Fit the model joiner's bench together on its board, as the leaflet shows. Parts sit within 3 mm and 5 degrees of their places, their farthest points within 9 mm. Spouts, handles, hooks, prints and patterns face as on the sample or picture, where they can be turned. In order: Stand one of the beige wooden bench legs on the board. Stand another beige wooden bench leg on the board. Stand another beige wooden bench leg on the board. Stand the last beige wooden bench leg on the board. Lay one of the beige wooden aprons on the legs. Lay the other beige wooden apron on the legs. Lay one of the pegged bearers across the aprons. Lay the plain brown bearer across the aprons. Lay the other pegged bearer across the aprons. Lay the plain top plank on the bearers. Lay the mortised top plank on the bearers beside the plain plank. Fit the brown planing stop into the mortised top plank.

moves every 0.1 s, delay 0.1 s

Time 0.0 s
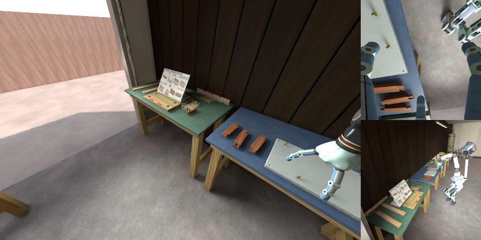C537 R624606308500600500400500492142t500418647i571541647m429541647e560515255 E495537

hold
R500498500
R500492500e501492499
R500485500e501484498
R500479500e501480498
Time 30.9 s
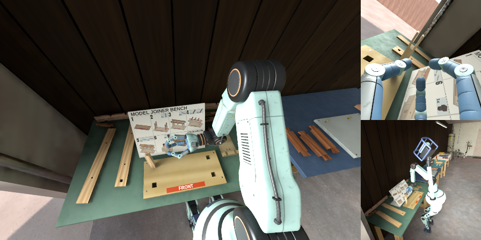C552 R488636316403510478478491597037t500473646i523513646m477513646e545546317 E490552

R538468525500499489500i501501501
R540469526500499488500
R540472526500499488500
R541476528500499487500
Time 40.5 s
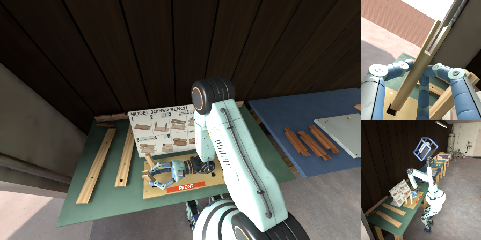C552 R468641282404491475474504597013t500478646i506510641m496510642e521563321 E490552

R500509500
hold
hold
hold
R500502500500502501500
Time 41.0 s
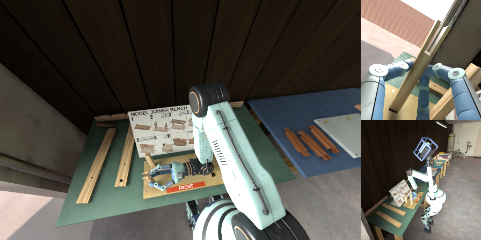C552 R468643282404491475474503597013t500478646i506510641m496510642e521566322 E490552

R500504500500503501500
R500505499
R500505499
R500505500
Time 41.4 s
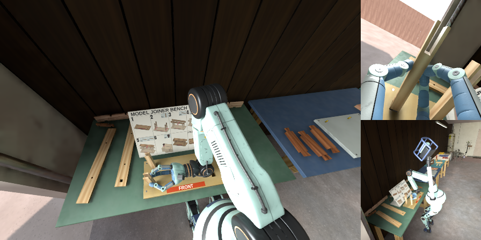C552 R468645282403490477477503597013t500478646i506510641m496510642e520569324 E490552

R500504500
R500505500
R500505500
hold
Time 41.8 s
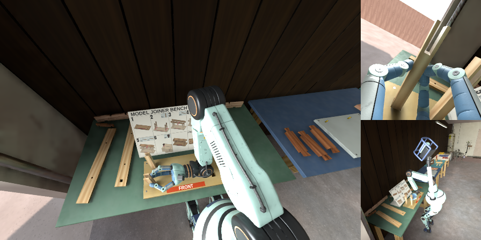C552 R468647282403490477477503597013t500478646i507510641m496510642e520572324 E490552

R500502500
hold
hold
R500503500
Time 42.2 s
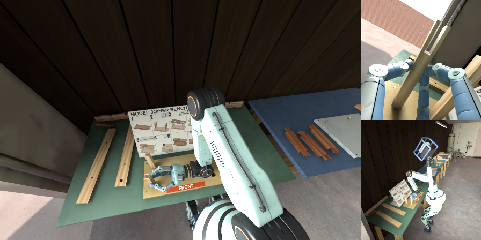C552 R468648282403490477477503597013t500478646i506510641m496510642e520572324 E490552

R500505500
R500506500
R500507500
R500507500
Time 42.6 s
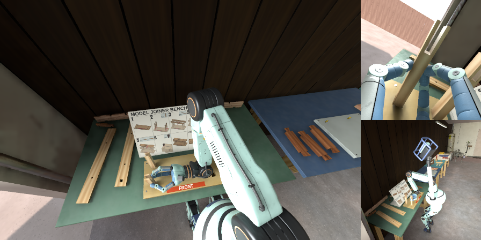C552 R468650282403490477477503597013t500478646i507509642m496510642e519575325 E490552

R500507500
hold
hold
R500502500
R500500501500500500500t500522489i483486487m517486485
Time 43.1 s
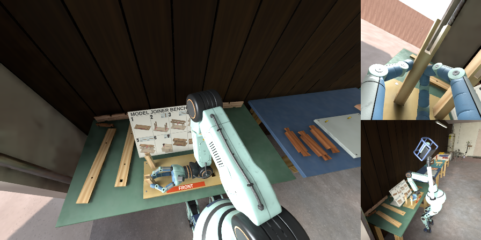C552 R468651282403489477477503597013t500478646i507509642m497510642e519576325 E490552

Rt500508497i494495496m506494496
Rt500499500i501500500m499500500
R500500500t500497500i503502500m498502500
Rt500495500i504502500m496502500
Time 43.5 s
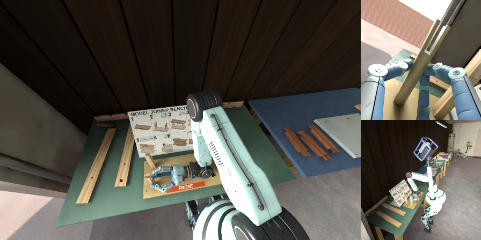C552 R468651282403489477477504597017t500476646i509510642m495511643e519576325 E490552

Rt500490500i513505503m484506502
Ri514504504m482507503
Rt500497500i513504503m483504503
Ri509502502m489501502
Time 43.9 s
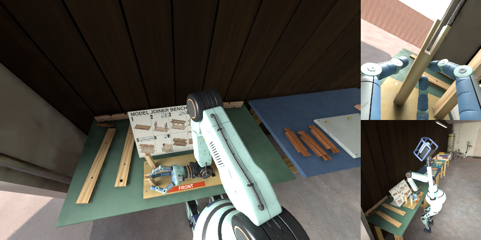C552 R468651282403489477477503597039t500467646i520514645m481516645e519576325 E490552

hold
hold
hold
R509501502
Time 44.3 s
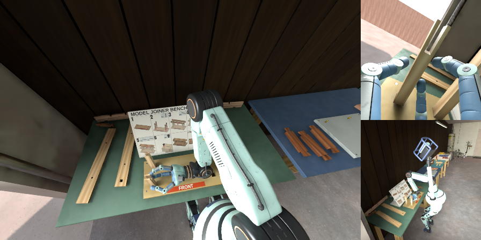C552 R468651282403489477477503597046t500469646i526516646m474516646e519576325 E490552

R517501505t500498500i502501500m498501500
R521495511
R520487518500500499500
R514477525500500496500m499500500
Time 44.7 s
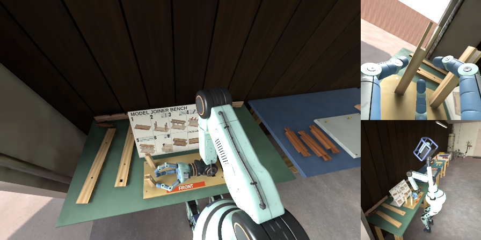C552 R475649285403489477477503597049t500467646i528516646m472517646e527575328 E490552

R508467531500500495500
R503460534501500493500
R501459535501500492500
R501458536501500491500
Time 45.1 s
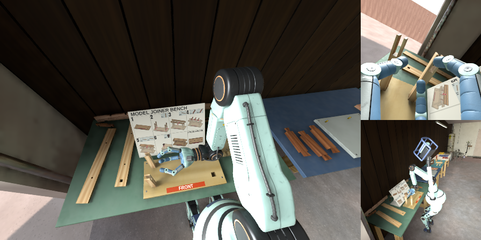C552 R478635299403499477477505597050t500467646i528517646m472517646e537552320 E490552

R502458537501500490500
R502459536501501490500
R501458536502501489500
R500459538502501488500
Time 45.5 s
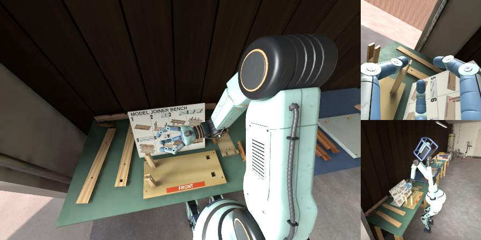C552 R479617315404514477478506597050t500467646i528517646m472516646e542528301 E490552

R500461541502500487500
R500465543502501487500
R500468545502501486500
R499474548502501485500
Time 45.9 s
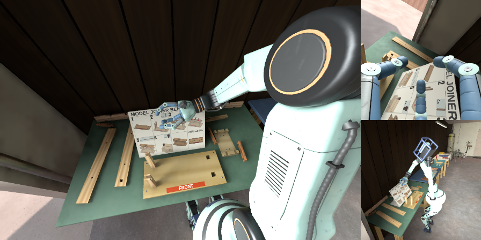C552 R480601333409534478480508598050t500467646i528517646m472516646e544518286 E490552

R498481551503501485500
R498492552503501485500
R497503553503502485500
R496515550503502484500
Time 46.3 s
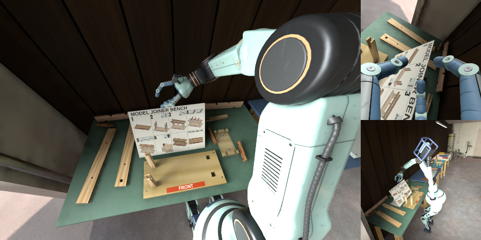C552 R480595355419556480482508598050t500467646i528517646m472516646e542520289 E490552

R496524548504501483500
R496531544504501483500
R497537541504502482500
R498541536504502482500
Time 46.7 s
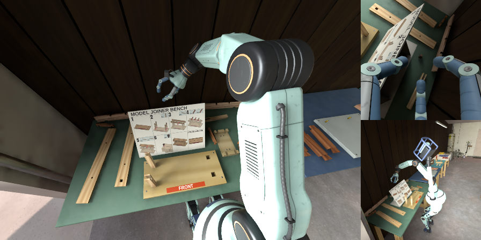C552 R479609378438577486486507599050t500467646i528517646m472516646e536534305 E490552

R499544531504501482500
R500547526504501481500
R501549521505501481500
R502551515505501481500
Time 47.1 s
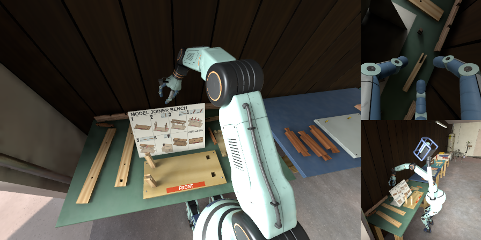C552 R480628390462592491489505599050t500467646i528517646m472517646e528548315 E490552

R502551511504501481500
R503549509504501482500
R503546508504501483500
R502540506504501485500
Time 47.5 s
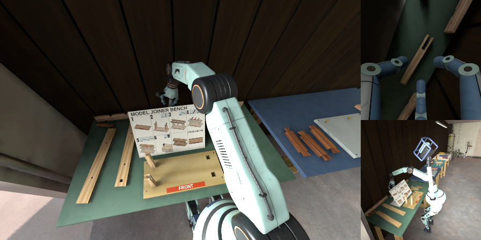C552 R482648395487599497492502600050t500467646i528517646m472517646e520560319 E490552

R501534504503501488500
R501526502502500493500
R501521501501500496500
R500512500
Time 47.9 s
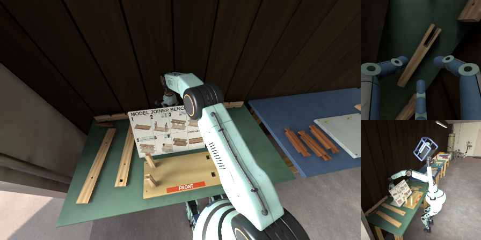C552 R483661397500600500493500600050t500467646i528517646m472517646e516568321 E490552

hold
hold
hold
R501506500
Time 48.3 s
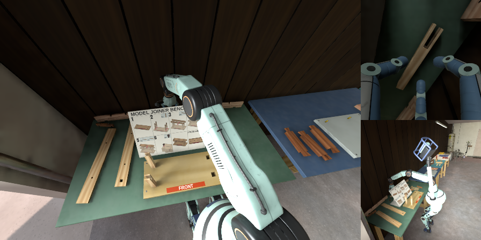C552 R483662397500600500493500600050t500467646i528517646m472517646e515569322 E490552

R502512500
R502517500
R501518501
R500518501
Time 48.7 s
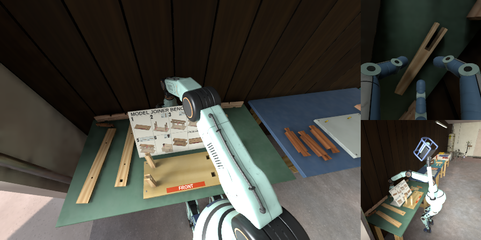C552 R483668397500600500493500600050t500467646i528517646m472517646e515572323 E490552

R500516500
R500511499
R500508500
hold
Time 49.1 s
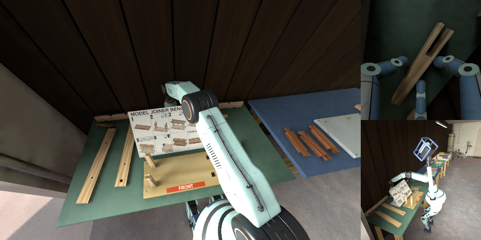C552 R483673397500600500493500600050t500467646i528517646m472517646e515575324 E490552

R500501500
Rt500505500i496498500m504498500
hold
Ri496498500m504498500
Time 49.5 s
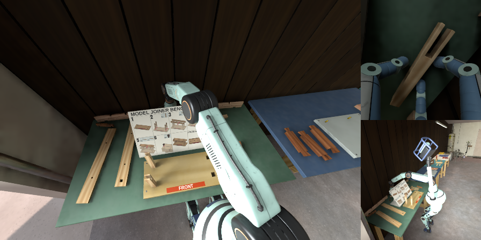C552 R483674397500600500493500600044t500470646i526515646m474515646e515575324 E490552

Rt500504500i496498500m504498500
Rt500504500i497498500m504498500
Rt500504500i497497500m504498500
Rt500504500i497497500m504497500
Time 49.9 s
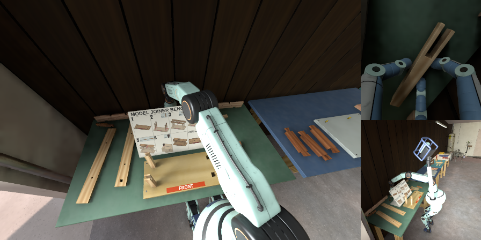C552 R483674397500600500493500600035t500475646i522513646m478513646e515575323 E490552

Rt500504500i496498500m504497500
Rt500504500i496498500m504497500
Rt500499500i500501500m504497500
Ri501500500m502498500
Rt500511495i487492493m513492493
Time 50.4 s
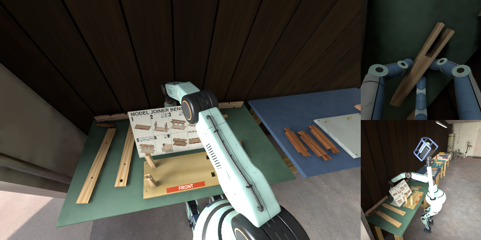C552 R483674397500600500493500600030t500477647i520512647m481512647e515575324 E490552

Rt500524489i474484484m524485484
Rt500531483i467481476m531481475
Ri476482482m524482480
Rm519482483
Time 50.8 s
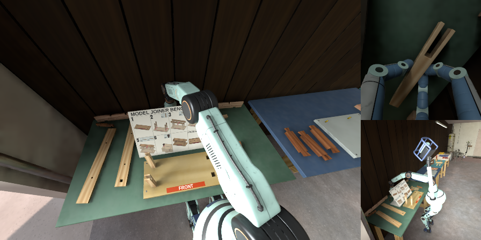C552 R483674397500600500493500600014t500478646i505510641m494510641e515575324 E490552

Ri482483484m520482482
Rt500528484
hold
R500498500
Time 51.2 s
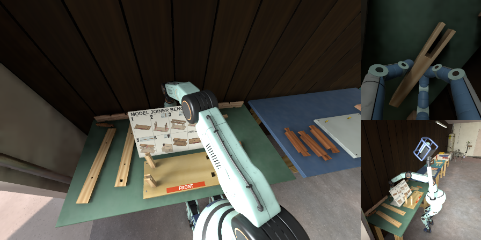C552 R483674397500600500493500600013t500478646i505510641m494510641e515575324 E490552

R501491500
R501482499
R502473498
R502466496500499500500
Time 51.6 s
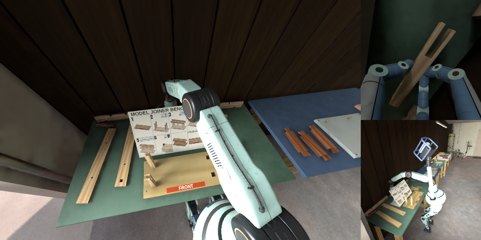C552 R484667396500600501493499600013t500478646i505510641m494510641e516570322 E490552

R505459492500499501500
R506454489500499501500
R508449487499499501500
R508448486499498502500
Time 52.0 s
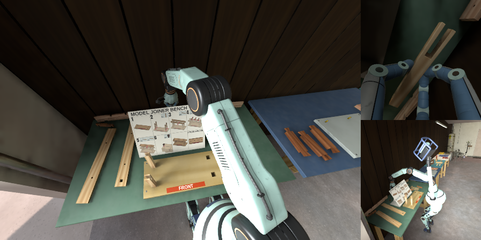C552 R486647392498600501491499600013t500478646i505510641m494510641e519554316 E490552

R508448487499498503500
R509447487498499504500
R509448486498499505500
R509448485498498506500
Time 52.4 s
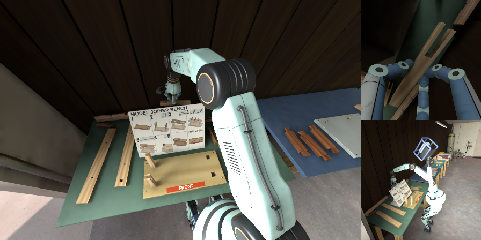C552 R490624386492600500489500599013t500478646i505510641m494510641e525539308 E490552

R511449483498498506500
R513450482498498507500
R516453478497498508500
R520458473497499509500
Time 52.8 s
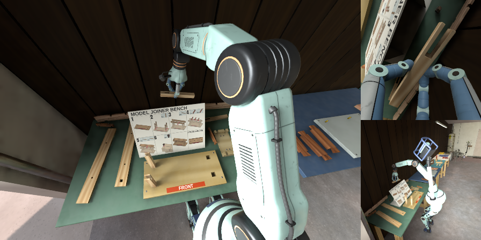C552 R494604379483598497486500599013t500478646i505510641m494510641e531530300 E490552

R525468467497499511500
R529482461497498512500
R530500460497498512500
R531514459497499513500
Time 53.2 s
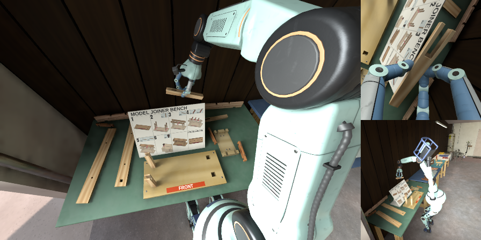C552 R506593361464593493484501599013t500478646i505510641m494510641e543516282 E490552

R530522460496499514500
R529525460496498515500
R529527460496498516500
R528527460496498517500
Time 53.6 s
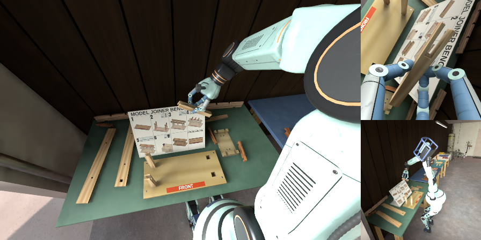C552 R517602346446584489482502598013t500478646i505510641m494510641e548512275 E490552

R526527460496498517500
R524527461496498518500
R523526463496498518500
R521525465496499518500
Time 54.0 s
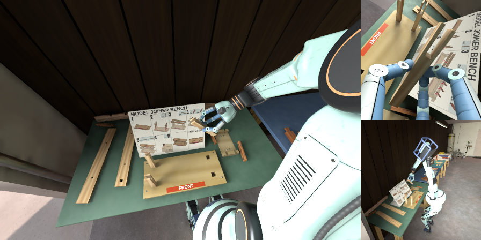C552 R527613328426565484479501598013t500478646i505510641m494510641e553513276 E490552

R520525466496499518500
R520524467496498518500
R519523468496498518500
R517523469496499518500
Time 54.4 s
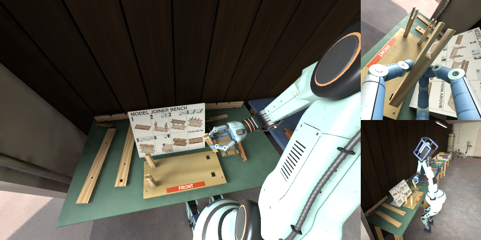C552 R536624311410538479478500598013t500478646i505510641m494510641e569523291 E490552

R516522470496499518500
R516521472497499518500
R514521476497499516500
R511520480497499514500
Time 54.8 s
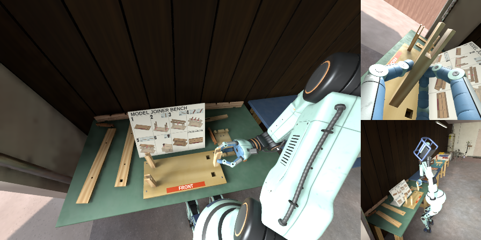C552 R543633299403511478478499598013t500478646i505510641m494510641e586541304 E490552

R507519485498499510500
R505518491499499506500
R502517496
R500515499
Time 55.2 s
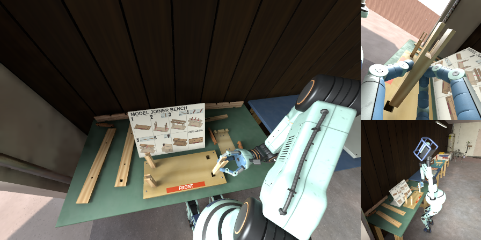C552 R545640294403499477477498597013t500478646i505510641m494510641e595554309 E490552

R500509500
hold
hold
hold
R499503499500501500500
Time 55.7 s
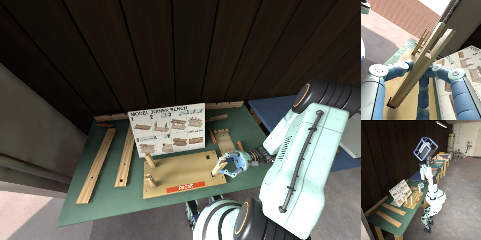C552 R545643294403500477477498597013t500478646i505510641m494510641e595556310 E490552

R499505497500502500500
R500505498
R500505500
R500505500
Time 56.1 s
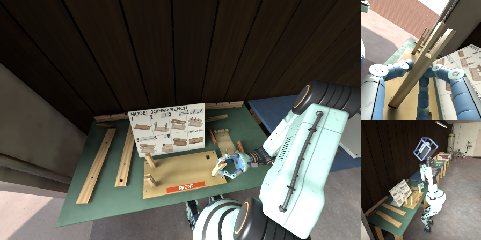C552 R545644294402499479479498598013t500478646i505510641m494510641e596558310 E490552

R500505500
R500505500
R500505500
R500504500
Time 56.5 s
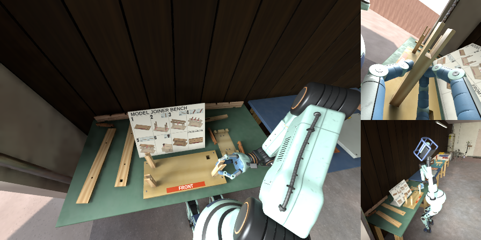C552 R545646294402500479479498598013t500478646i505510641m494510641e597560311 E490552

hold
hold
hold
R500503500500501500500
R500505500
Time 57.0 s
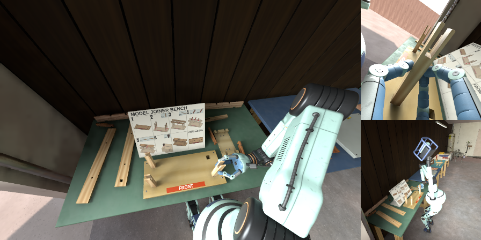C552 R545647294402500479479498598013t500478646i505510641m495510641e597561312 E490552

R501506500
R500506500
R500507501
R500507501
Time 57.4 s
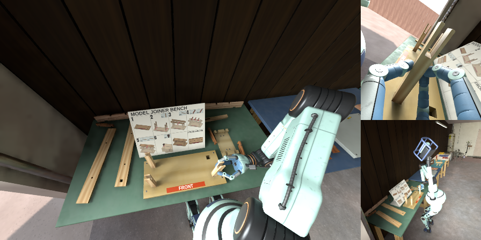C552 R545650293402499480480498598013t500478646i505510641m495510641e598564312 E490552

hold
R500504500
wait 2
R500502501500500500500
R500500501t500522489i485487488m515487487
Rt500508497i495495497m505495496
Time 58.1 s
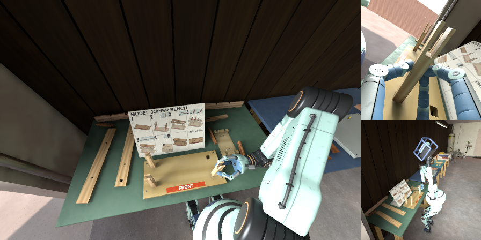C552 R545650294402498480480499598013t500478646i506510641m495510641e599564313 E490552

Rt500499500i501500500m500501500
Rt500497500i503501500m498502500
Rt500495500i504502500m496502500
Rt500490500i513505503m486505503
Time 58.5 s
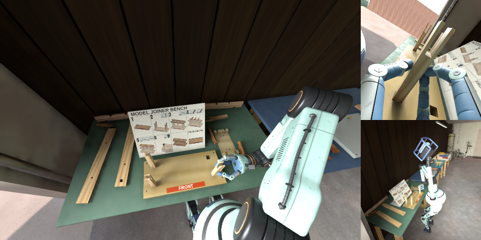C552 R545650294402499480480499598018t500476646i507511642m494511642e598564313 E490552

Rt500490500i515504504m484504504
Rt500496500i515503504m485503504
Rt500501500m490501502
Ri506501501
